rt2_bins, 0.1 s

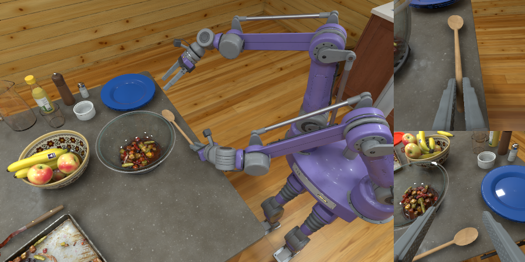R 432 -571 209, 76 -12 -64, -33 -92 -22, 80. L 424 -349 26, 6 -80 -59, -100 -8 0, 11. Camera 731 217 883, -32 -56 -76, -87 50 -1

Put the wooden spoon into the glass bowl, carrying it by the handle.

0 128 128 128 128 128 128 1 129 129 145 128 127 129 253
